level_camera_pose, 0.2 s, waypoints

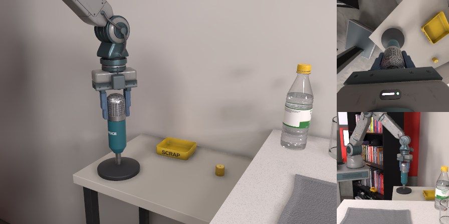R -142 283 827, 0 100 0, 91 0 42, 50. Camera 1260, 0 32 95, 100 -1 0
R465571457500600500591500542050

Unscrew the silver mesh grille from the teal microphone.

R465571457500600500561500579045
